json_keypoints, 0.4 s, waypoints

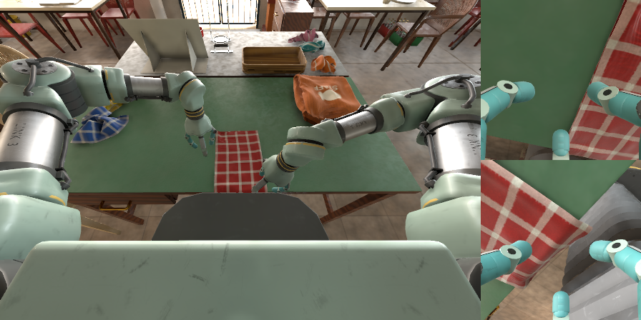R 314 -83 878, 2 25 -97, -99 -12 -5, 63, tips 0 -40 147, 34 20 147, -34 20 147. L 481 148 866, -15 -1 -99, 72 -68 -10, 57, tips 0 37 147, 32 -18 147, -32 -18 147. Base. Head 0 58. Camera 95 0 1388, 53 0 -85, 0 -100 0
{"right": {"points": [312.0, -113.3, 993.8, 355.1, -78.3, 879.7, 273.0, -88.3, 875.6], "thumb": [0.0, -39.6, 146.9], "index": [34.0, 19.8, 147.1], "middle": [-33.9, 19.8, 147.0]}, "left": {"points": [498.1, 148.4, 984.2, 508.7, 121.1, 861.6, 452.7, 174.1, 869.5], "thumb": [0.0, 36.9, 146.9], "index": [31.8, -18.4, 147.0], "middle": [-31.6, -18.3, 146.8]}, "base": [0.0, 0.0, 0.000], "head": [-0.001, 1.012]}

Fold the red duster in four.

{"right": {"points": [312.1, -133.9, 974.6, 355.4, -79.6, 867.7, 272.3, -100.3, 858.2], "thumb": [0.0, -41.8, 146.9], "index": [35.4, 20.7, 147.1], "middle": [-36.3, 20.7, 147.0]}, "left": {"points": [390.0, 159.2, 974.8, 423.4, 99.8, 867.6, 352.1, 140.7, 855.0], "thumb": [0.0, 40.3, 146.9], "index": [33.8, -19.4, 147.0], "middle": [-34.7, -19.9, 146.8]}, "head": [-0.003, 1.010]}
